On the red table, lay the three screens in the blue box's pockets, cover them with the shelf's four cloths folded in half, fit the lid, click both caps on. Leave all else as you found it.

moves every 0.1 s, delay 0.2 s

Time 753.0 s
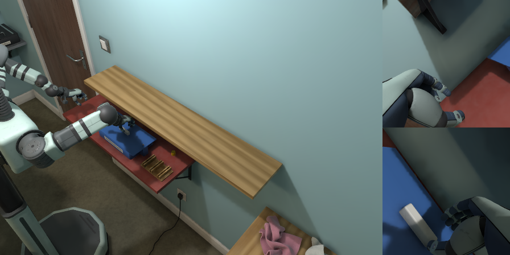C543 R412802566505600508558490581037t512514604i517564605m503564606r489564602e415714490 L339793612524596512437525427018t513482604i513439605m505464562r492466556e252713594

R530499475500501500500e513502470
R532500476e511503471
R532501477500501500500
R533503478500502500500
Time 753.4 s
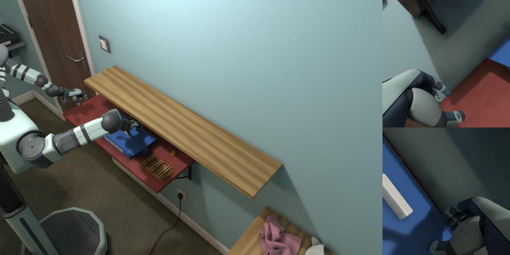C543 R425802556507599509559489580037t512514604i517564605m503564606r489564602e421713477 L339793611524596512437525427018t513482604i513439605m505464562r492466556e252713594

R533503480500502500500
R534504480500502500500
R534504480500502500500
R533504480500502500500
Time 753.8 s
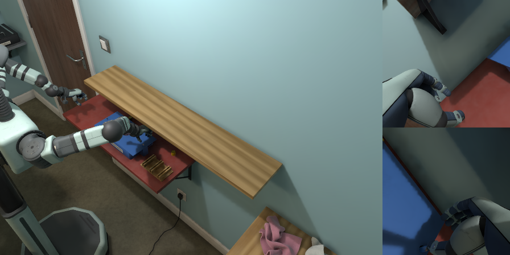C543 R440803547507599509560489579037t512514604i517564605m503564606r489564602e424714467 L339793611524596512437525427018t513482604i513439605m505464562r492466556e252713594

R533503481500502501500
R531503482500502501500e503509489
R528503484500502500500
R522503486
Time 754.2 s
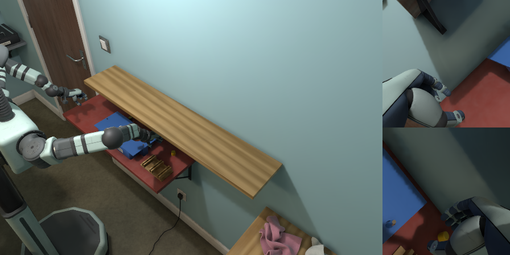C543 R455805539506599508563490577037t512514604i517564605m503564606r489564602e426716460 L339793611524596512437525427018t513482604i513439605m505464562r492466556e252713594

R515501490500501500500
R509500494
R504500497
hold
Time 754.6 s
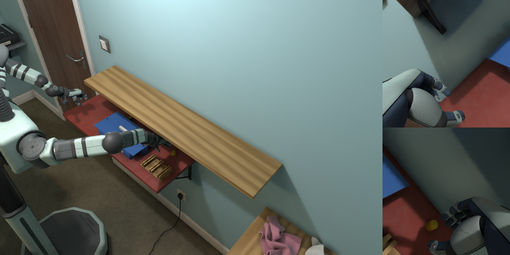C543 R465806533506599508564490576037t512514604i517564605m503564606r489564602e426719456 L339793611524596512437525427018t513482604i513439605m505464562r492466556e252713594

hold
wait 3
R498499500
hold
hold
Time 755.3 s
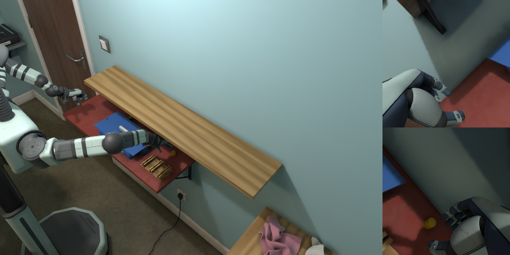C543 R467806533506599508565490576037t512514604i517564605m503564606r489564602e426719456 L339793611524596512437525427018t513482604i513439605m505464562r492466556e252713594

hold
Ri500501501
Rt500494501i501507502m500504500r500495499
Rt500485501i502516501m501512501r501482490
Rt501479500i502518500m502520501r502472473
Rt501481498i502517498m502520499r502476460
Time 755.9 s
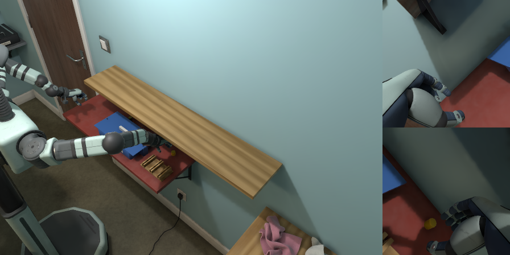C543 R466806533506599508565490576044t512511605i518569606m503567606r489561601e426719456 L339793611524596512437525427018t513482604i513439605m505464562r492466556e252713594

Ri501510498m501514499r502487468
Rm501507499
Rr500499494
Rr500500496
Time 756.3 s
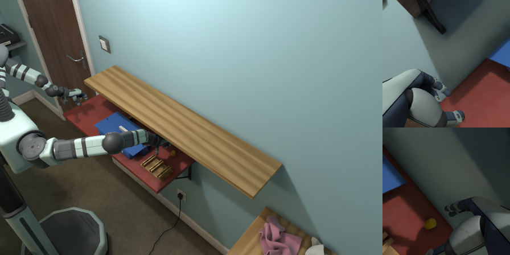C543 R466806533506599508565490576081t513491604i520588605m505588606r492533561e426719456 L339793611524596512437525427018t513482604i513439605m505464562r492466556e252713594

Rr500501497
hold
Re500503501 L499499499e501502499
Le501504499
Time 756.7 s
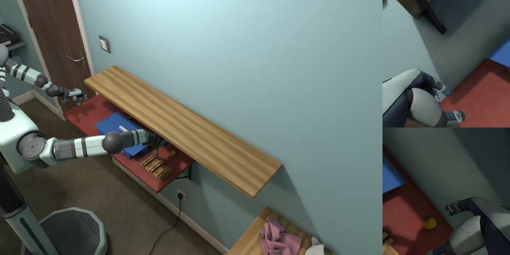C543 R466806533506599508565490576081t513490603i520589604m506590606r492533556e426719456 L339793611524596512437525427018t513482604i513439605m505464562r492466556e252713594

Re499506499 L499498499e499505498
R500497499e499506498 Le499505498
Re499508498 Le499506497
Re498508498 Le499507497
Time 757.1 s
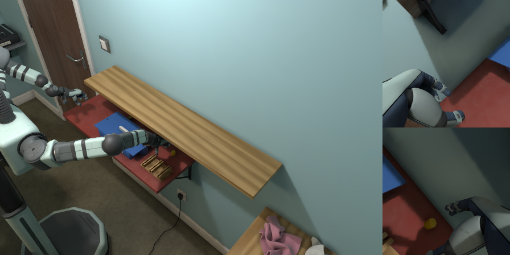C543 R466807533506599508565490576081t513490603i520589604m506590606r492534556e426720455 L339793611524596512437525427018t513482604i513439605m505464562r492466556e251715593

R499499499500501500500e498509498 Le499508496
Re498510498 Le499508496
Re498511498 Le499509496
Re498511498 Le499510496
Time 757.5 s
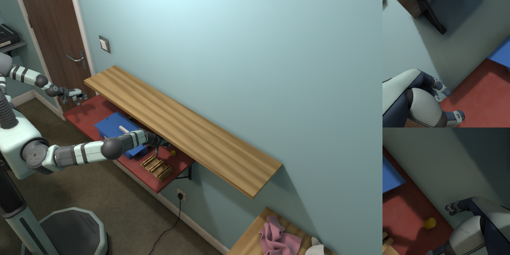C543 R466806533506599508565490575081t513490603i520589604m506590606r492534556e425723453 L339793611524596512437525427018t513482604i513439605m505464562r492466556e249718591

Re497510499 Le499509495
Re497511499 Le499510495
Re497512499 L499499499e499511495
Re497512499 Le499510495
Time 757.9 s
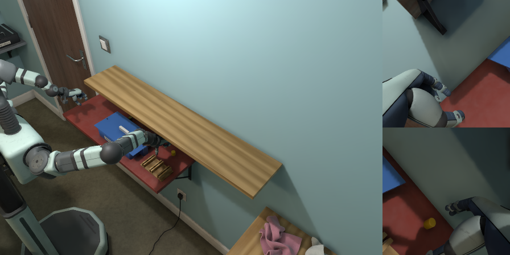C543 R466806533506599508565490575081t513490603i520589604m506590606r492534556e424728451 L339793611524596512437525427018t513482604i513439605m505464562r492466556e248723589

Re497512499 Le499510495
Re497512500 Le499511495
Re497512500 Le499511495
R499499500e497512501 Le500511495
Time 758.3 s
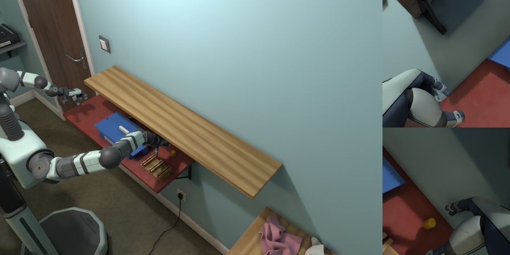C543 R466806533506599508565490575081t513490603i520589604m506590606r492534556e423733450 L339792611524596512437525427018t513482604i513439605m505464562r492466556e247728587

Re497511501 L499500499e500511495
Re497510501 Le500509495
Re498508501 Le500507496
R500500499e498507502 Le501506498
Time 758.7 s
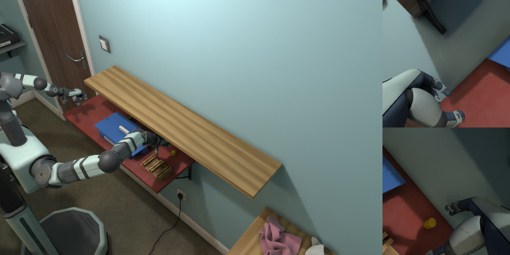C543 R466806533506599508565490575081t513490603i520589604m506590606r492534556e421738449 L339793611524596512437525427018t513482604i513439605m505464562r492466556e246733584

Re499505502 Le501505498
R499501499
hold
hold
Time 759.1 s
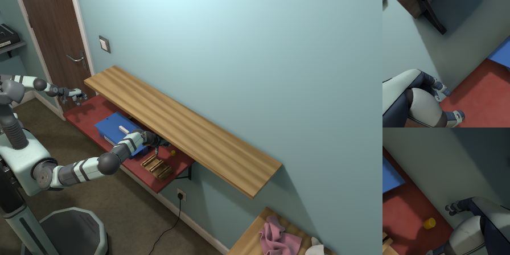C543 R466806533506599508565490575081t513490603i520589604m506590606r492534556e420741449 L339793611524596512437525427018t513482604i513439605m505464562r492466556e245736583

hold
Rt500507502i500498501m500497500
R500501499t500510501i500494501m500494500
R500503500500500499500t500513501i500491501m500491500
R501505500501500499500t500512500i500490500m500490500
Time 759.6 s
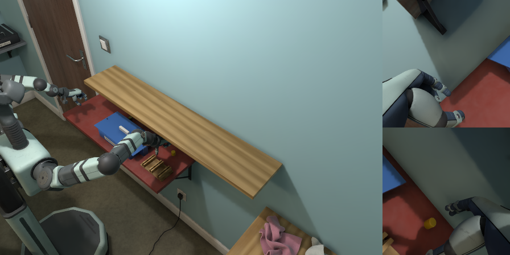C543 R466806533506599508565490575081t513493604i520588605m506588606r492534556e420741448 L339793611524596512437525427018t513482604i513439605m505464562r492466556e245736583

R502507500501500499500t499510500i500490500m500489500
R503509500502500498500t499504500i500490500m500489500
R503510501502500498500t500505500i500496500m500490500
R503512500502500498500i500496500m500495500
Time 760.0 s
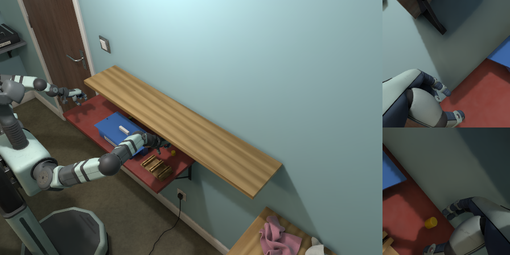C543 R467809533508599509565488575056t513507605i520575606m505576606r492534556e421742449 L339793611524596512437525427018t513482604i513439605m505464562r492466556e245736583

R504511501502500498500t500502500i500499500m500499500
R504510502502500498500t501513499i499493500m500495499r500500498
R505509503t500501500i500498500m500499500r499500500
R505507505t500506499i500496499m500496499r500500499
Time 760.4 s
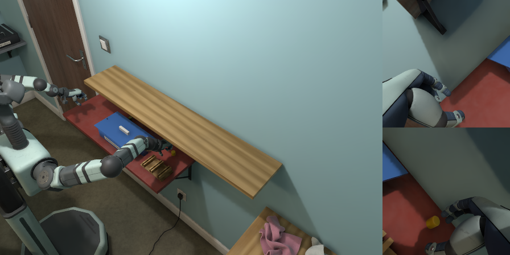C543 R469814534511599512565484575047t513510605i520570606m505569606r492534556e422745449 L339793611524596512437525427018t513482604i513439605m505464562r492466556e245736583

R506506506t499495500i500501500m500501500r500500501 L499500499
R507504506500500501500i500501500
R506504506499500501500
R506504507t500498500
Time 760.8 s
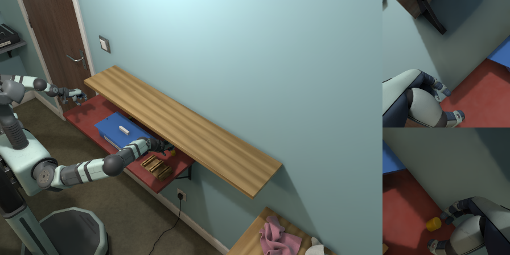C543 R472818536511599512565483574039t513514604i520567605m505566605r492534555e423747452 L339793611524596512437525427018t513482604i513439605m505464562r492466556e245736583

R506504506499500500500
R506504506499500501500
R507504506499500502500
R506504506498500502500
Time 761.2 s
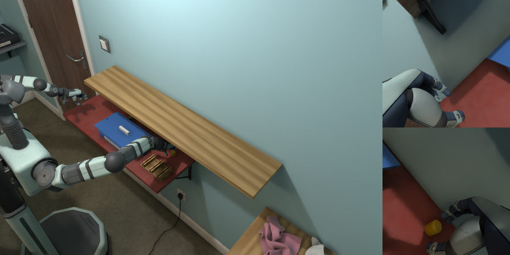C543 R475820539510599511565486575043t512511604i520568605m505567605r492534556e423748457 L339793611524596512437525427018t513482604i513439605m505464562r492466556e245736583

R505504504497500502500
R504504504497500502500
R503503503
R502501502499500501500
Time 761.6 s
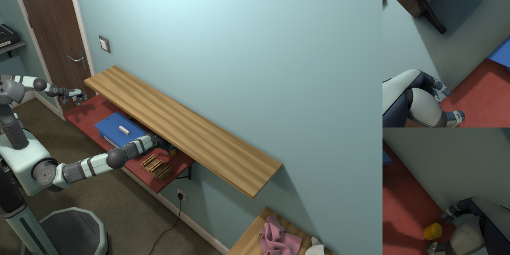C543 R478822542506600507565490575043t512511604i520568605m505567605r492534556e423750463 L339793611524596512437525427018t513482604i513439605m505464562r492466556e245736583

R500501501499500501500
hold
R500500499
hold
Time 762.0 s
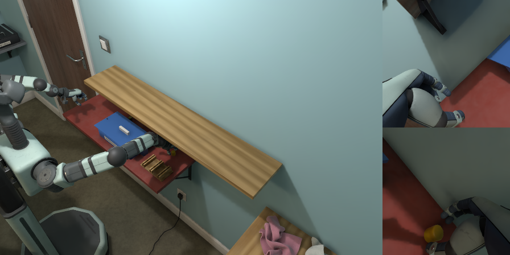C543 R479823543505600505565493575043t512511604i520568605m505567605r492534556e423751467 L339793611524596512437525427018t513482604i513439605m505464562r492466556e245736583

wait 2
Rt500504500i500496500m500497500
Rt501505500i500498500m500498500
R499501499499500501500t501515498i500493499m500493499r500500498
R499503499t500501500i500498500m500498500r500500499
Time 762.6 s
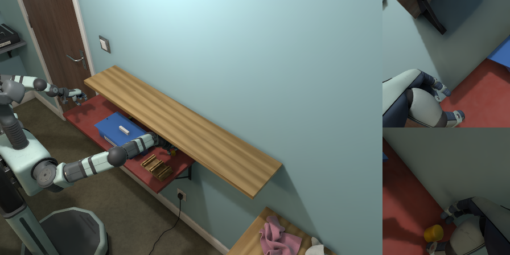C543 R479823543505600505565493575040t512513604i520566605m505566605r492534556e423751467 L339793611524596512437525427018t513482604i513439605m505464562r492466556e245736583

R499504499498500501500t500508498i500495499m500495499
R499504499498500501500t500495501i500501501m500501501r500500501
R499504499499500501500i500501500
R500504498499500501500
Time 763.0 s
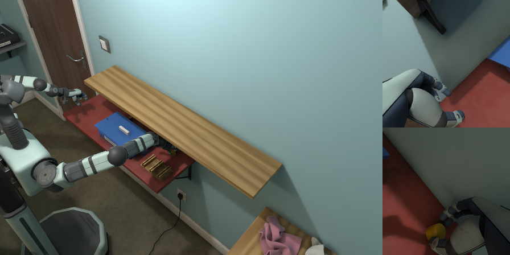C543 R479825543503600503565496576028t513521603i520561605m505561604r492534555e423752468 L339793611524596512437525427018t513482604i513439605m505464562r492466556e245736583

R499502499499500501500m500501500
R499501499
hold
hold
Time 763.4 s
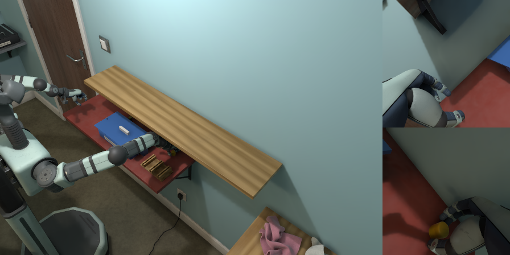C543 R479826543502600501565498576034t513516605i520563605m505563605r492534555e423753470 L339793611524596512437525427018t513482604i513439605m505464562r492466556e245736583

hold
Rt500504500i500497500m500496500
Rt500506500i500496500m500495500
Ri500496500m500495500
Rt500505500i500496500m500495500
Rt500505500i500496500m500495500
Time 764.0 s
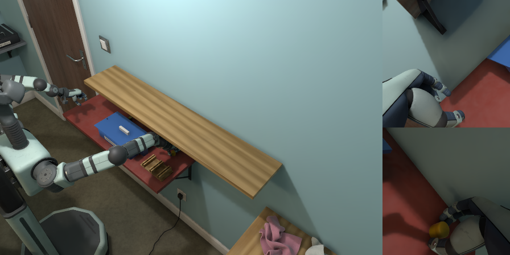C543 R479827543502600501565498576029t513519605i520561605m505560605r492534555e423753470 L339793611524596512437525427018t513482604i513439605m505464562r492466556e245736583

Ri500496500m500495500
Rt499500500i500496500m500499500
Ri500496500
Rt500508498i500498500m500496499
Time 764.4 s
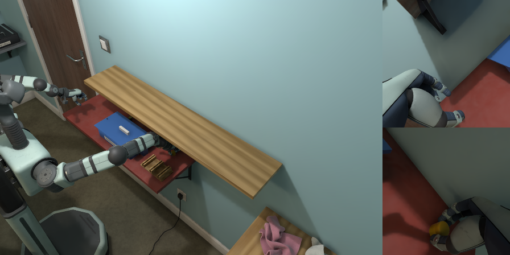C543 R479826543502600501565498576020t513524605i520556605m505555606r492534555e423753470 L339793611524596512437525427018t513482604i513439605m505464562r492466556e245736583

Rt502522493i499493498m499490496r500500498
Rt503527490i499491497m499488495
Rt503524491i498490496m499488495r500500497
Ri498488496m500487494
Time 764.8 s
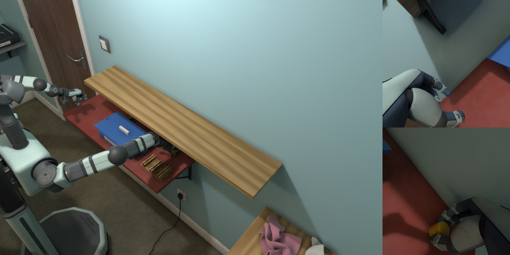C543 R479826543502600501565498576017t513525605i520555606m505554606r492534555e423753470 L339793611524596512437525427018t513482604i513439605m505464562r492466556e245736583

Rr500500498
Rr500500498
hold
Rr500500498
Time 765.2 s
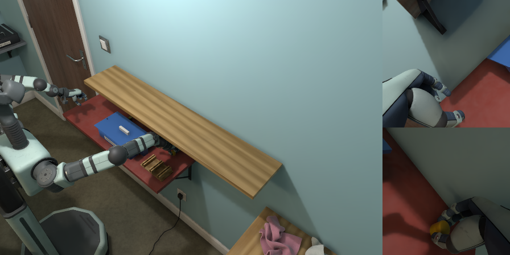C543 R479827543502600501565498576015t513527604i520554605m505554605r492534552e423753470 L339793611524596512437525427018t513482604i513439605m505464562r492466556e245736583

hold
Rr500500498
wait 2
Rt501522491r500501499
R499498499
R498497499501500500500
R498496498501500499500
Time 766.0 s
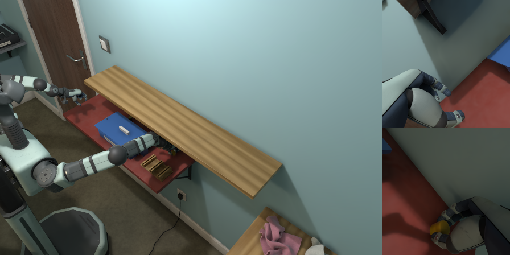C543 R479826543502600501565498576015t513527604i520554605m505554605r492534548e423753470 L339793611524596512437525427018t513482604i513439605m505464562r492466556e245736583

R498495497502500498500r500501499
R497493496503500498500e502501490
R495491495503500498500
R493490494502500498500
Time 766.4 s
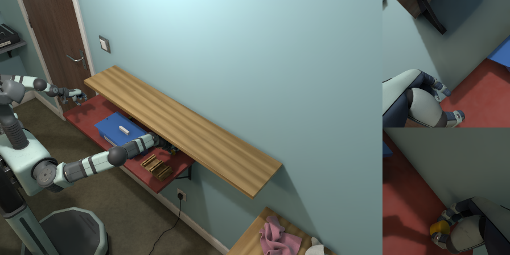C543 R478825542503600504565495576015t513527604i520554605m505554605r492535547e423752468 L339793611524596512437525427018t513482604i513439605m505464562r492466556e245736583

R489489493502500498500
R487488491503500498500
R486487489
R485487489502500499500
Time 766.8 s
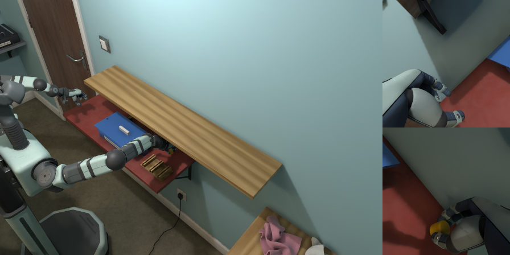C543 R475820540507600507565490575015t513527604i520554605m505554605r492536547e423750461 L339793611524596512437525427018t513482604i513439605m505464562r492466556e245736582

R484487491
R482487493501500499500
R480487495
R479488498
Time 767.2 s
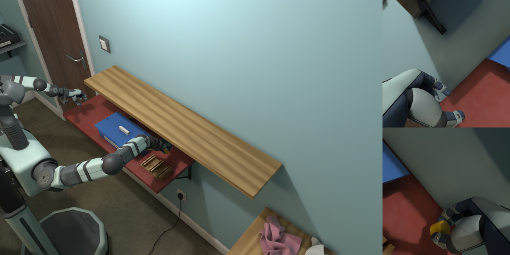C543 R468815536508599510565487575015t513527604i520554605m505554605r492536547e422746452 L339793611524596512437525427018t513482604i513439605m505464562r492466556e245736582

R479488499499500501500
R478488500
R477488501499500501500
R477488501498500501500
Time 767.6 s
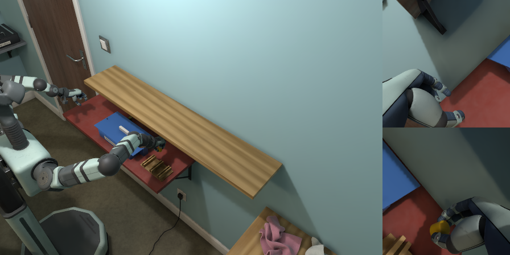C543 R459810535508599510565487575015t513527604i520554605m505554605r492536547e421742448 L339793611524596512437525427018t513482604i513439605m505464562r492466556e245736582

R479490502498500502500
R480492504498500502500
R482495506498500502500e498495509
R484497507498500502500e499497511
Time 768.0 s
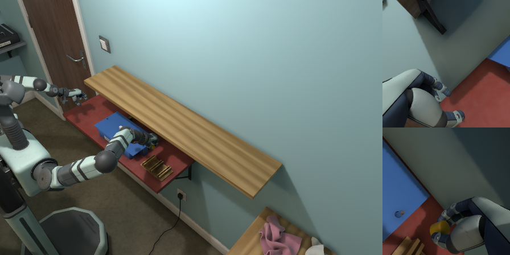C543 R450805536506600508565490575015t513527604i520554605m505554605r492536547e418738448 L339793611524596512437525427018t513482604i513439605m505464562r492466556e245736582

R485499507498500502500
R485499508498500501500
R486499508498500501500
R487500507498500502500
